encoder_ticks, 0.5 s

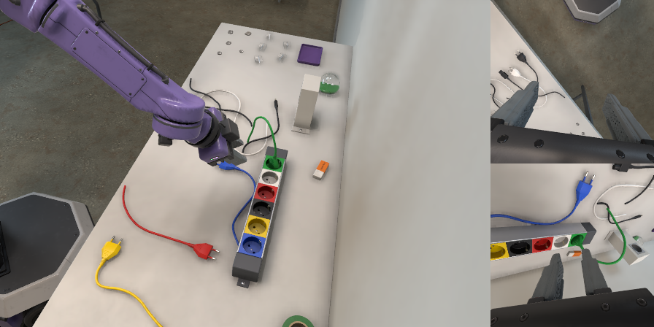R joints 143 19 -38 87 76 -48 -48, 573 -554 147, 62 7 -78, 30 90 32, 29. L joints 131 -8 74 51 91 125 -167, 482 -83 344, 0 0 -100, 0 100 0, 94. Torso joints 674. Camera 272 -1014 709, 39 55 -74, 85 -52 6
3670,2268,1613,3036,2912,1501,1506,29,3542,1958,2889,2626,3081,3475,148,94,674

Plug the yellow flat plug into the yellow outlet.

3816,2330,1462,3173,2921,1332,1844,29,3542,1958,2889,2627,3081,3474,149,94,674
